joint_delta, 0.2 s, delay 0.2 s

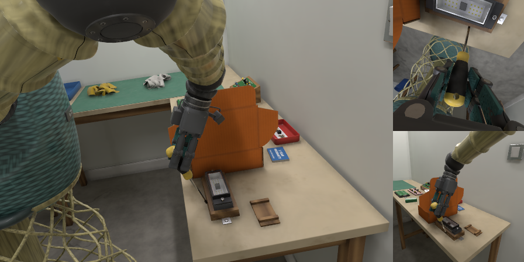R joints 118 43 53 129 -59 -71 -110, 468 -130 164, -40 1 -92, -3 -100 0, 32. Torso joints 657. Camera 456 -809 549, 9 90 -42, 98 -15 -12

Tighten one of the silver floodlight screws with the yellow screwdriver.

R551500481542338564589497
